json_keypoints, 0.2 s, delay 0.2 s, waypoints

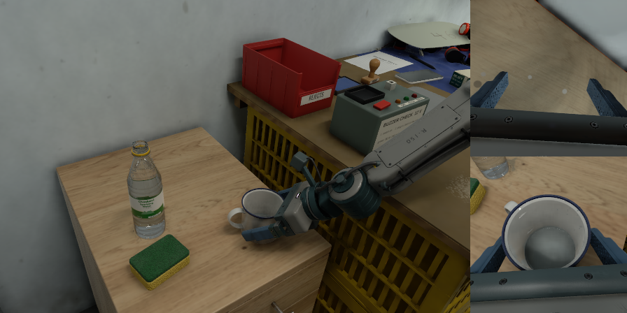R 292 -709 40, 37 -67 -64, -87 -48 0, 110. L 711 237 438, 45 0 -89, 44 -87 22, 110. Camera 658 -304 569, -47 -67 -58, -83 55 5
{"right": {"points": [247.8, -628.2, 116.8, 349.3, -677.0, 39.8, 235.6, -740.0, 39.5]}, "left": {"points": [657.2, 237.3, 545.5, 739.4, 180.8, 452.4, 682.3, 294.1, 424.0]}}

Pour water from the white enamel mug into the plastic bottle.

{"right": {"points": [245.5, -623.3, 122.2, 347.0, -672.7, 45.6, 233.0, -735.0, 44.8]}, "left": {"points": [657.4, 237.2, 545.5, 739.7, 180.6, 452.6, 682.7, 293.9, 424.0]}}
